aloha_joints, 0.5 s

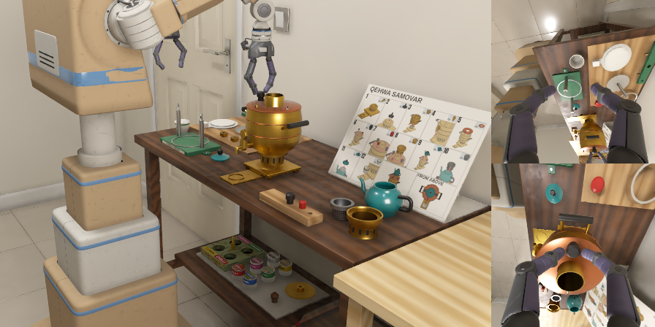R joints 116 7 -120 72 -72 31 150, 467 -162 1027, 0 0 -100, 100 6 0, 25, tips 0 -21 146, 0 21 146. L joints 119 46 -121 86 -73 32 -57, 428 340 1030, -2 -25 -97, 99 -12 1, 56, tips 0 37 146, 0 -36 147. Torso joints 538. Base. Camera -539 -1492 1392, 55 76 -34, 82 -58 1
[2.076, 0.798, -2.105, 1.496, -1.269, 0.558, -0.990, 0.44, 0.000, 0.037, 0.146, 0.000, -0.036, 0.147, 2.019, 0.119, -2.091, 1.256, -1.261, 0.545, 2.623, 0.20, 0.000, -0.021, 0.146, 0.000, 0.021, 0.146, 0.538, 0.000, 0.000, 0.000]

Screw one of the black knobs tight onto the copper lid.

[2.076, 0.797, -2.105, 1.495, -1.269, 0.558, -0.991, 0.45, 0.000, 0.037, 0.146, 0.000, -0.035, 0.147, 2.107, 0.084, -2.263, 1.321, -1.067, 0.650, 1.677, 0.24, 0.000, -0.024, 0.146, 0.000, 0.023, 0.146, 0.538, 0.000, 0.000, 0.000]
